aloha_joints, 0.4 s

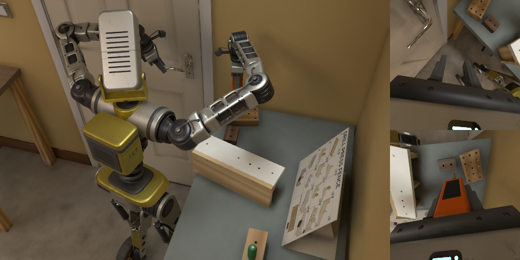R joints 118 38 -111 87 -67 88 -68, 486 -199 302, -1 1 -100, 92 39 -1, 42. L joints 118 54 -100 123 -79 68 25, 406 126 316, 29 -30 -91, -71 -71 1, 36. Torso joints 469. Base. Camera -720 -816 1445, 56 40 -73, 53 -85 -5
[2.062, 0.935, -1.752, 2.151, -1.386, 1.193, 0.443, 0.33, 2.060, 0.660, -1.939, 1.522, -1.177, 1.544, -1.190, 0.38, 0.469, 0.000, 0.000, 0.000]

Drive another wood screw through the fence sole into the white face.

[2.061, 0.937, -1.752, 2.152, -1.386, 1.192, 0.443, 0.33, 1.906, 0.389, -1.951, 1.019, -1.174, 1.527, -1.316, 0.29, 0.469, 0.000, 0.000, 0.000]
